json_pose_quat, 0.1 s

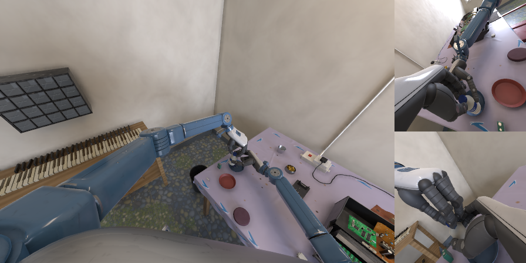R 773 -161 838, 12 92 -37, 99 -13 0, 38, tips 21 35 176, 33 94 178, 9 95 178, -14 61 80, -31 60 72. L 774 -158 892, -1 1 -100, 21 98 1, 18, tips 21 -46 176, 34 -86 178, 9 -85 177, -14 -57 90, -30 -56 81. Camera 144 9 1609, 75 12 -65, 15 -99 0
{"right": {"position": [0.773, -0.161, 0.838], "rotation": [0.369, -0.622, -0.546, -0.424], "gripper": 0.038, "thumb": [0.021, 0.035, 0.176], "index": [0.033, 0.094, 0.178], "middle": [0.009, 0.095, 0.178], "ring": [-0.014, 0.061, 0.080], "little": [-0.031, 0.060, 0.072]}, "left": {"position": [0.774, -0.158, 0.892], "rotation": [0.005, -0.105, -0.994, -0.005], "gripper": 0.018, "thumb": [0.021, -0.046, 0.176], "index": [0.034, -0.086, 0.178], "middle": [0.009, -0.085, 0.177], "ring": [-0.014, -0.057, 0.090], "little": [-0.030, -0.056, 0.081]}}

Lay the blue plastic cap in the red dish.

{"right": {"rotation": [0.369, -0.622, -0.545, -0.425], "gripper": 0.023, "thumb": [0.025, 0.076, 0.162], "index": [0.030, 0.072, 0.171], "middle": [0.008, 0.074, 0.169], "little": [-0.031, 0.059, 0.072]}, "left": {"position": [0.773, -0.157, 0.894], "rotation": [0.003, 0.035, -0.999, 0.001], "gripper": 0.003, "thumb": [0.023, -0.061, 0.172], "index": [0.032, -0.079, 0.175], "middle": [0.009, -0.078, 0.175], "ring": [-0.014, -0.057, 0.086], "little": [-0.029, -0.057, 0.079]}}
